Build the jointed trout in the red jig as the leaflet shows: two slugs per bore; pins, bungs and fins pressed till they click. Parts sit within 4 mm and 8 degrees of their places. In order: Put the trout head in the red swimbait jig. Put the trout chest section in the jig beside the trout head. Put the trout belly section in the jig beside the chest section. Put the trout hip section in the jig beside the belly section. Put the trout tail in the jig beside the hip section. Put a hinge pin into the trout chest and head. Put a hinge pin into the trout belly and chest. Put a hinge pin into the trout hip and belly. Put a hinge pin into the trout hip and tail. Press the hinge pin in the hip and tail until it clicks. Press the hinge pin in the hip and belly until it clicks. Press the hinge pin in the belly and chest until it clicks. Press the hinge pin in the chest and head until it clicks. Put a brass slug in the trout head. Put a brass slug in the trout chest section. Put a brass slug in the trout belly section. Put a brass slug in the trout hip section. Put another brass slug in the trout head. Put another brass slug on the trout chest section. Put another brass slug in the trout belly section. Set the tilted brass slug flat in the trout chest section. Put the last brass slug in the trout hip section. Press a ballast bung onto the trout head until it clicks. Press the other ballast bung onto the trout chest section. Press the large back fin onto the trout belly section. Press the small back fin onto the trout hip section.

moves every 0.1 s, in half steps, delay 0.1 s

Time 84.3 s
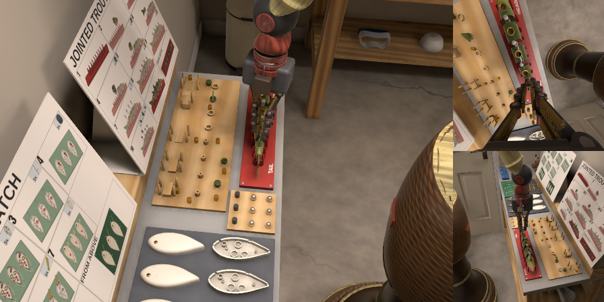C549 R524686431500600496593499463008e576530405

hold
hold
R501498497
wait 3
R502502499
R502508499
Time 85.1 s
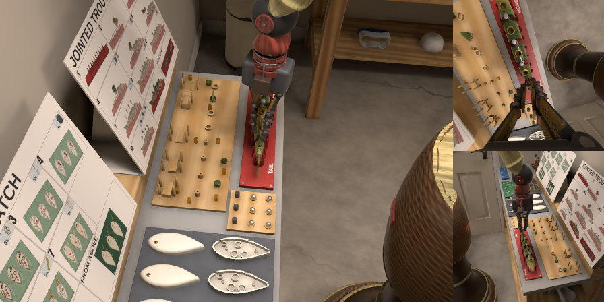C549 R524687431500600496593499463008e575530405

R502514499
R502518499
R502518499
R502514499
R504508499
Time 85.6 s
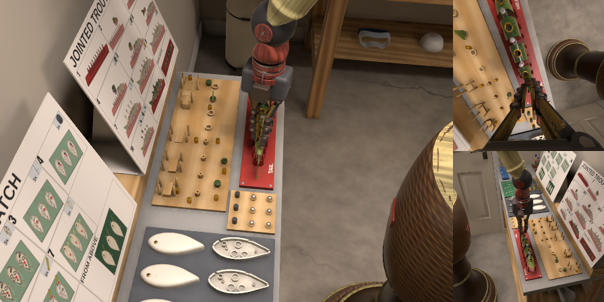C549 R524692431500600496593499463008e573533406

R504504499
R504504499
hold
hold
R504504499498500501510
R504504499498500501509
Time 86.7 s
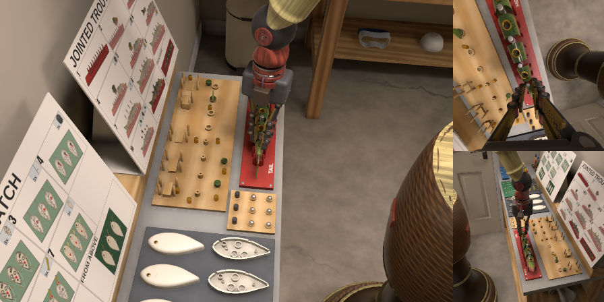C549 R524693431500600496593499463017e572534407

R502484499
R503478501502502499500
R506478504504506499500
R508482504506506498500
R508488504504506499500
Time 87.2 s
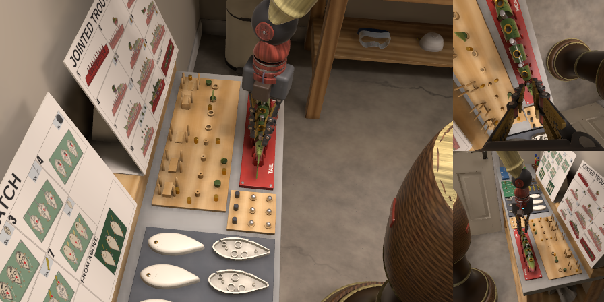C549 R524689431500600498592499461017e574531405

R505494502502506499500
hold
hold
hold
R504496499500500500483
hold
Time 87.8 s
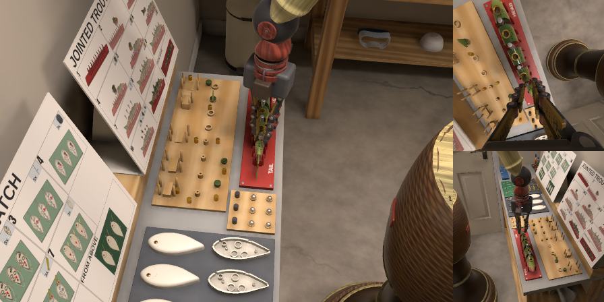C549 R525688432501600499591499458017e575530405

hold
hold
hold
hold
hold
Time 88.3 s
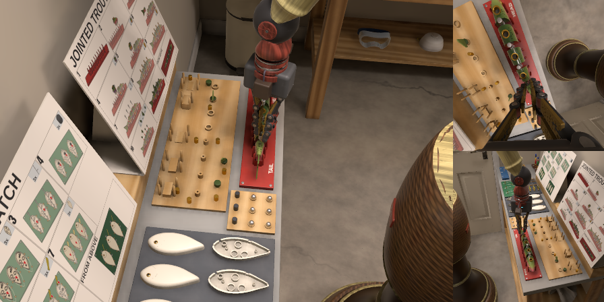C549 R525688431501600499591499458001e575530405

hold
R503498501
R503504501
R502512499
R502518499
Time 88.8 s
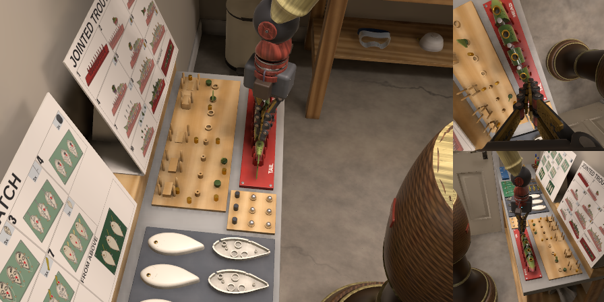C549 R525689432501600499591499458000e574531405

R503520501
R504520501
R504522501
R503516501
hold
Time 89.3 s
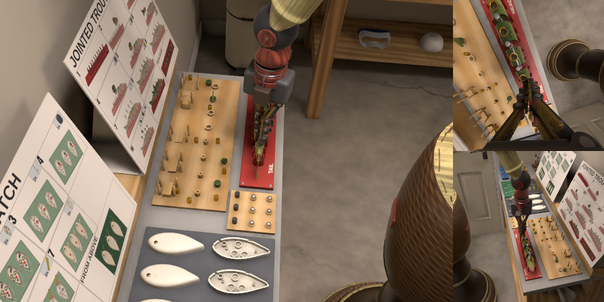C549 R525692432500600500591500458000e572533406

hold
R504502501
R505490502
R505474513
R506460528
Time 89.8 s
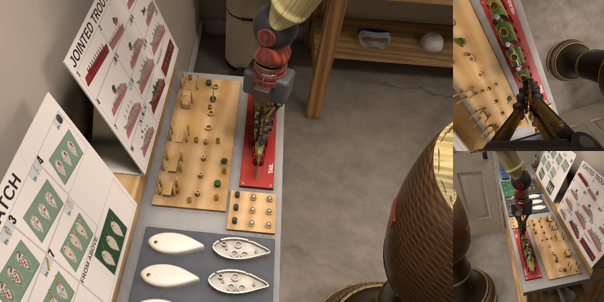C549 R525691432501600499591499458000e574532406

R510466541
R510482547
R506500540
R502512529
R502520512
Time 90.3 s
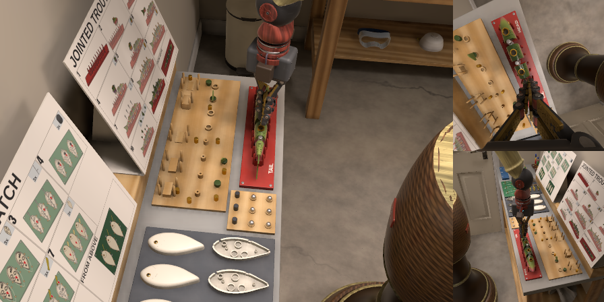C549 R526686442500600499591499458000e576531410

R503518501502498499500
R506520498
R506522498
hold
hold
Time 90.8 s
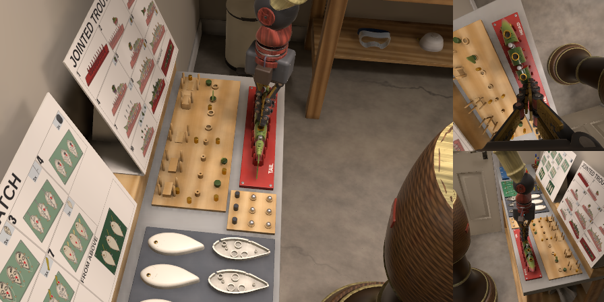C549 R526690444500600500591500459000e575533412

hold
R504502499
R505490502
R506476517500494500500
R509466531500488500500
R511474543500484500500
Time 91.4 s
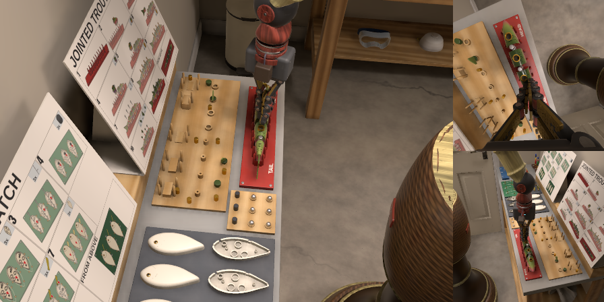C549 R527687447501600500592499462000e577531412

R510490547500482500500
R507506538500486500500
R502514525500492500500
R503518508
R502518499
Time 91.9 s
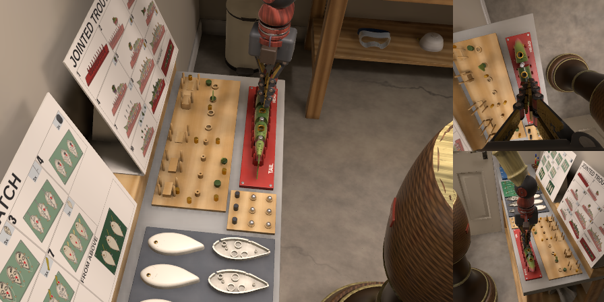C549 R528687456501600499596499473000e577533417

R505520496
R504520499
hold
R504512499
hold
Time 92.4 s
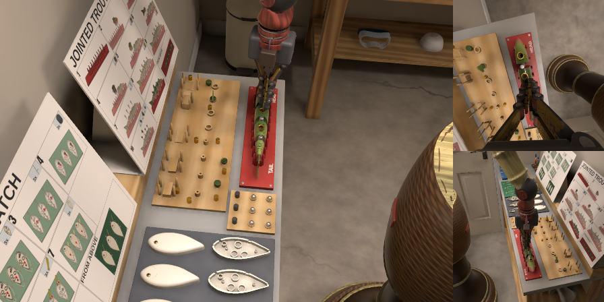C549 R528689456500600499596499473000e576535418

hold
R504502501500496500500
R505492507500490500500
R505482521499478498500
R508474533500464500500
R508482542500454500500
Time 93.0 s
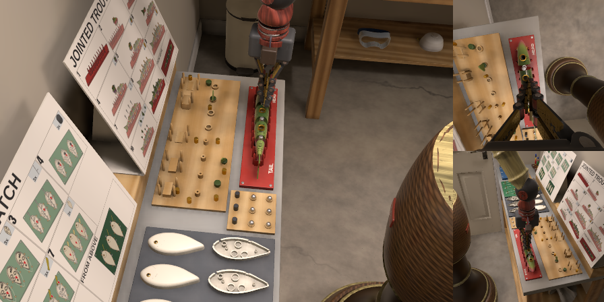C549 R528687460501600499599499485000e578534419

R509496543502452499500
R504508535502462499500
R501514521500474500500
R501518508500486500500
R503518501
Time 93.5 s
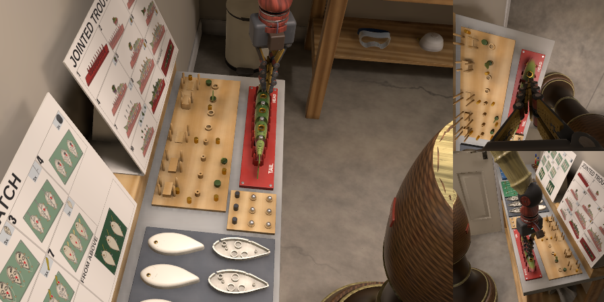C549 R529688469501600499598499520000e577537424

R505520496
R503522497
hold
hold
R503512497
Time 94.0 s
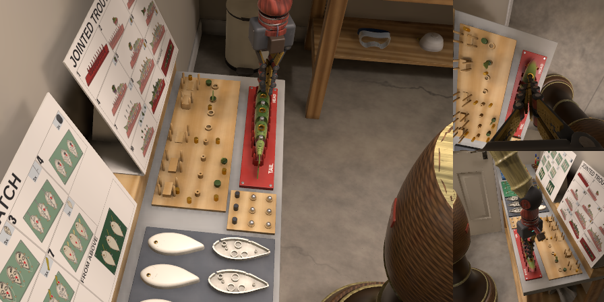C549 R529690469501600499598499521000e576538425

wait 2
R502500499500502500517
R496488501
R479474512
R461464522
R441474536500498500500
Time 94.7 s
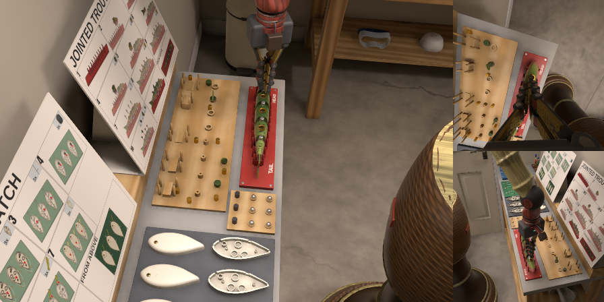C549 R526687471501600499598499520000e576538425

R425492546
R416504551
R412510552503498501500
R414512552503498501500
R416512549
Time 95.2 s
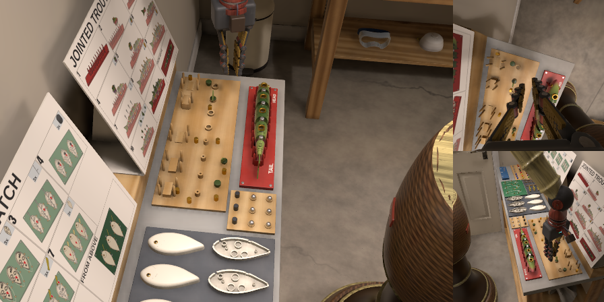C549 R504687485502600499598499522017e563552433

R419518548501498502500
R425524546
R439532537
R456536526
R477532512
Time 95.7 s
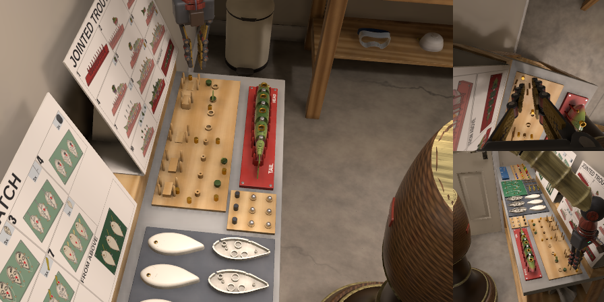C549 R484695498502600498597498523017e552573440

R492524503
R499512498
R503504497
R501498497
R501498497
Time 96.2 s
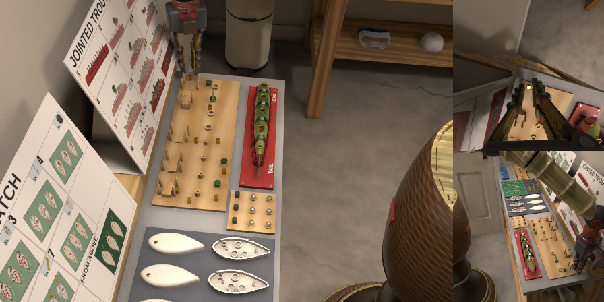C549 R482700499501600499597499523017e551577441

hold
hold
hold
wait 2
R502494495
hold
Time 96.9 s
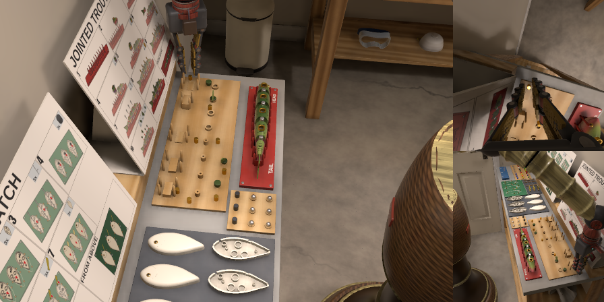C549 R482700499501600499597499523017e551576441

hold
hold
R503502497
R502508495501498502500
R502514495
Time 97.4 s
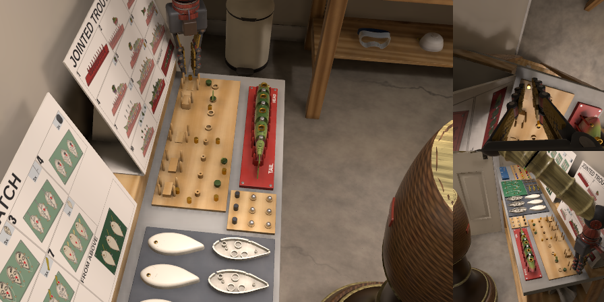C549 R482701499501600499597499523017e551576441

R503512497
R503508497502500499500
R503502497
hold
R501496497
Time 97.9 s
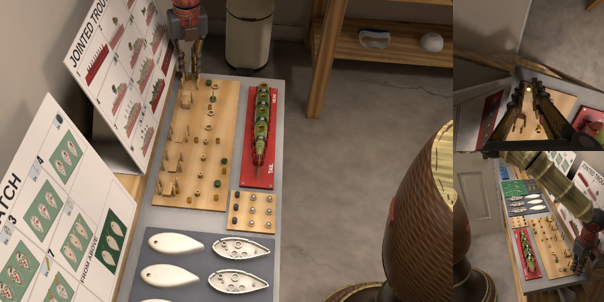C549 R482704498501600500597499524017e551578441

hold
hold
hold
R503496497500500500483
hold
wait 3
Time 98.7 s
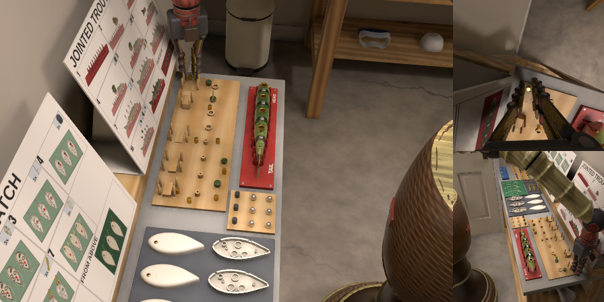C549 R482704499501600500597499524011e551578441

hold
hold
hold
R501494497
R501490497
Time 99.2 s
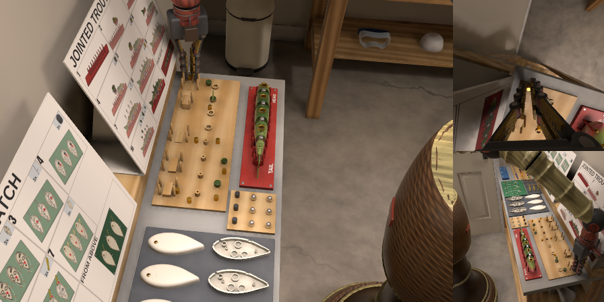C549 R482704499501600500597499524009e551578441

R501480497
R503470497
R512456492
R524444485500502500500
R545438478
